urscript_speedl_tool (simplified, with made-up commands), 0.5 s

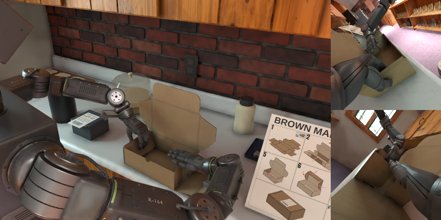R 64 673 807, -39 88 28, -63 -47 62, 23, tips 40 89 62, 23 121 81, 4 129 86, -15 122 82, -33 102 73. L -111 638 933, 3 100 -8, -82 7 57, 18, tips 13 -27 103, 17 -56 104, 3 -58 104, -10 -58 102, -23 -58 92. Base. Camera 1589, 0 46 89, 100 0 0

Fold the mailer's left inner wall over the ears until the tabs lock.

right: speedl(in_tool([-0.001, -0.001, 0.000, 0.00, 0.00, 0.00]), a=5)
right: rq_move(178)
right: set_thumb([-0.006, 0.004, -0.001])
right: set_index([0.000, 0.000, 0.000])
right: set_middle([0.000, 0.000, 0.000])
right: set_ring([0.000, 0.000, 0.000])
right: set_little([-0.002, 0.007, -0.012])
left: speedl(in_tool([-0.002, 0.012, 0.016, 0.03, 0.17, 0.00]), a=5)
left: rq_move(255)
left: set_thumb([0.007, -0.046, -0.023])
left: set_index([-0.001, 0.030, -0.011])
left: set_middle([0.001, 0.020, -0.007])
left: set_ring([0.000, 0.007, -0.002])
left: set_little([0.000, 0.007, 0.000])
set_base([0.000, 0.000, 0.000])
